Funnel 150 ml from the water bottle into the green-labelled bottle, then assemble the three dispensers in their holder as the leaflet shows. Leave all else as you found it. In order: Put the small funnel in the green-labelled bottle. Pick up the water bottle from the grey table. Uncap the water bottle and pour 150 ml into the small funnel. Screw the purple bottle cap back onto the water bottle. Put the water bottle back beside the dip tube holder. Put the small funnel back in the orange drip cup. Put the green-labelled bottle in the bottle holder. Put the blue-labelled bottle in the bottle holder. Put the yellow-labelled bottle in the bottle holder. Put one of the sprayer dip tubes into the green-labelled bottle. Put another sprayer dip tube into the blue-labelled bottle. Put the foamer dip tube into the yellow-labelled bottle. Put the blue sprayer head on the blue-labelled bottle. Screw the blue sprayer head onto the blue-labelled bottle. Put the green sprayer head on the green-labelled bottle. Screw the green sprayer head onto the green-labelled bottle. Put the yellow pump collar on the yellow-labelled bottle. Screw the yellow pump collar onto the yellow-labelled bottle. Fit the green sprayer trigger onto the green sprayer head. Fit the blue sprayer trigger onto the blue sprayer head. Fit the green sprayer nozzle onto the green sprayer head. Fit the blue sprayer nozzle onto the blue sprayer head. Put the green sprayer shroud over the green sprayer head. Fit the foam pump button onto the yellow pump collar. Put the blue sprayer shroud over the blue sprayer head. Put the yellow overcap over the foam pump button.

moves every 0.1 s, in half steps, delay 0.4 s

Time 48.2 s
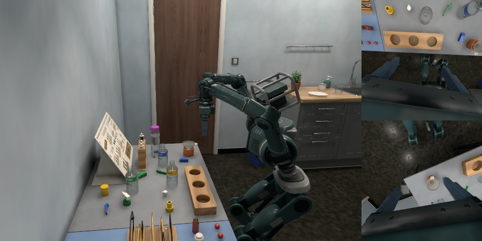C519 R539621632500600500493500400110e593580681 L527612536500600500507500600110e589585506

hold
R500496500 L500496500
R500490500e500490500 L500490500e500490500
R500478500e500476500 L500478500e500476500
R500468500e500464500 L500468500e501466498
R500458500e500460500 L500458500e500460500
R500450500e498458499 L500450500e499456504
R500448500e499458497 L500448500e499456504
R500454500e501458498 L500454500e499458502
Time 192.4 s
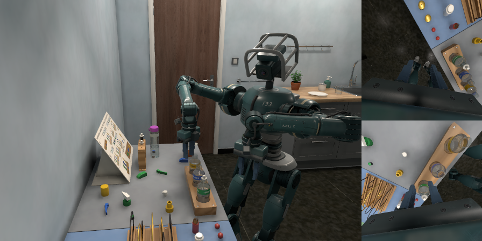C519 R505634515500600499564501577033e503567589 L562627461500600500422500562044e636575450

R419496597502506501500
R419496597502506501500
R419498597502504501500
R419500597502504501500
R419502597502506501500
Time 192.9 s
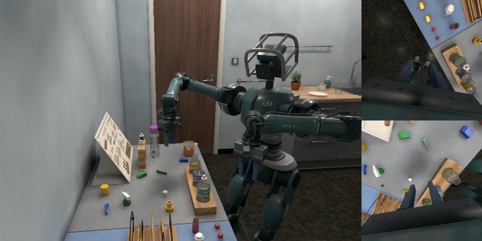C519 R483631540501600499567500574033e498568613 L562627461500600500422500562044e636575450

R420504598500506500500e507512548
R420510598502506501500
R421516597502506501500
R430530588502506501500
R442542572
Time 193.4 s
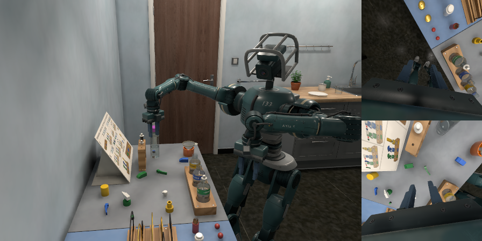C519 R461631566500600499571500570033e498573631 L562627461500600500422500562044e636575450

R465554546502502501500
R484556521
R494536506499502502500
R497512501499502502500
hold
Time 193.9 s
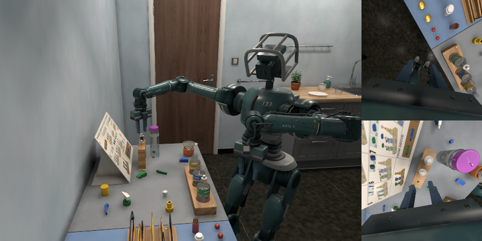C519 R442637590500600500574500567033e499578639 L562627461500600500422500562044e636575450

R501500498
hold
hold
R509502497
R516506494
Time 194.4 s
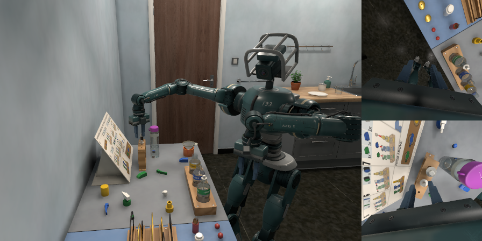C519 R440645594500600500575500566033e498581640 L562627461500600500422500562044e636575450

R512508496
R504510498501500498494
R500518500
R500524500500500500495
R500524500
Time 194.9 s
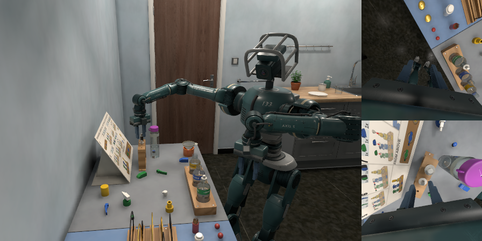C519 R442646593500600500575500566033e499581640 L562627461500600500422500562044e636575450

R500522500
R500514500
hold
R500500500
R500500500500500500494
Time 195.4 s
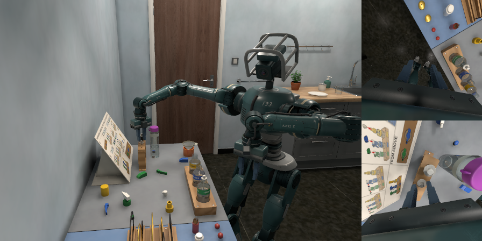C519 R443651593500600500575500566025e498583640 L562627461500600500422500562044e636575450

hold
R500500500500500500494
R500500500500500500494
R500498500500500500494
hold
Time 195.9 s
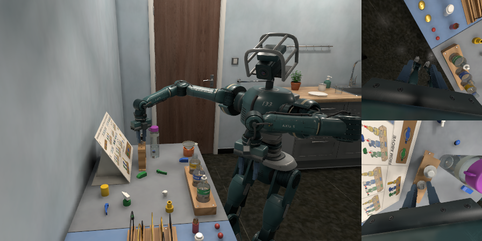C519 R442652593500600500575500566021e498583640 L562627461500600500422500562044e636575450

R500500500500500500496
hold
R500500500
R500492500
R500482500e501486498
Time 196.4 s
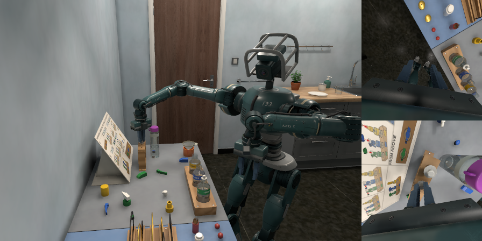C519 R442652592500600500575500566011e498583640 L562627461500600500422500562044e636575450

R500464500
R500446500
R500426500
R500414500
R500408500
